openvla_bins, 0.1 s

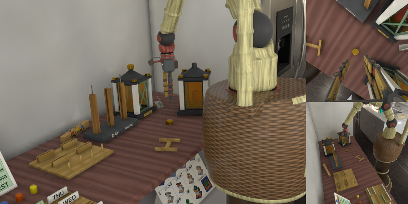R 82 -38 1848, 8 95 31, -10 -30 95, 51. Base. Camera 697, -7 -95 -31

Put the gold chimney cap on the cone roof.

127 145 131 128 128 128 98 128 128 128
